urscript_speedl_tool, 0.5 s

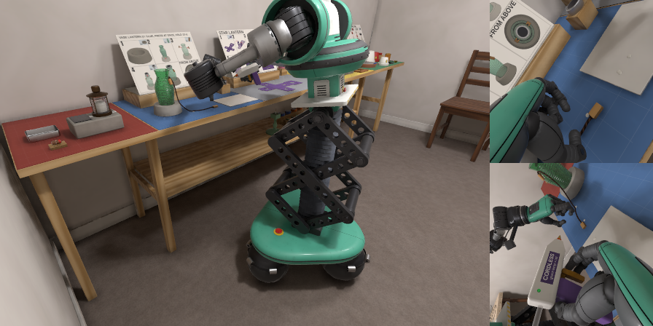R 36 262 1431, 30 4 -95, -86 45 -25, 49, tips 15 15 124, 24 79 126, 7 79 126, -10 41 62, -21 39 56. L -171 353 1270, -9 99 4, 28 7 -96, 17, tips 17 -24 106, 17 -69 108, 7 -44 74, -10 -40 66, -21 -39 60. Base. Camera 1151, 0 49 87, 100 0 0

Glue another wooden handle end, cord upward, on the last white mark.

speedl(in_tool([0.000, 0.000, 0.000, 0.00, 0.00, 0.00]), a=5) # right
rq_move(166) # right
set_thumb([0.000, 0.000, 0.000]) # right
set_index([0.000, 0.000, 0.000]) # right
set_middle([0.000, 0.000, 0.000]) # right
set_ring([0.000, 0.000, 0.000]) # right
set_little([0.000, 0.000, 0.000]) # right
speedl(in_tool([-0.029, 0.045, -0.038, 0.18, -0.18, 0.57]), a=5) # left
rq_move(208) # left
set_thumb([0.000, 0.000, 0.000]) # left
set_index([0.000, 0.000, 0.000]) # left
set_middle([0.000, 0.000, 0.000]) # left
set_ring([0.000, 0.000, 0.000]) # left
set_little([0.000, 0.000, 0.000]) # left
set_base([0.000, 0.000, 0.000])
